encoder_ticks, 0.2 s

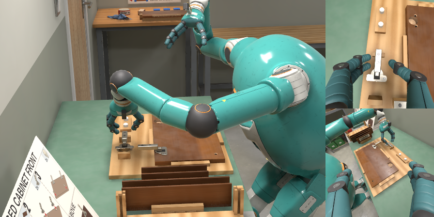R joints 25 80 72 138 -48 88 -71, 288 -240 1092, 42 67 -61, 78 -61 -13, 126, tips 0 -75 146, 12 74 147, -12 74 147. L joints 103 50 -56 85 -76 78 -131, 560 9 882, -8 -52 -85, -99 13 1, 40, tips 0 29 145, 12 -28 146, -12 -28 147. Torso joints 355. Base. Camera 756 1678 1585, -18 -92 -36, -98 20 -3
2333,2953,2865,3623,1504,3044,1240,126,0,-75,146,12,74,147,-12,74,147,3221,2613,1414,3016,1181,2936,556,40,0,29,145,12,-28,146,-12,-28,147,355,0,0,2048

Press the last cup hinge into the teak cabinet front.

2333,2953,2865,3623,1504,3044,1240,126,0,-75,146,12,74,147,-12,74,147,3222,2599,1416,2991,1191,2949,511,40,0,29,145,12,-28,146,-12,-28,147,355,0,0,2048
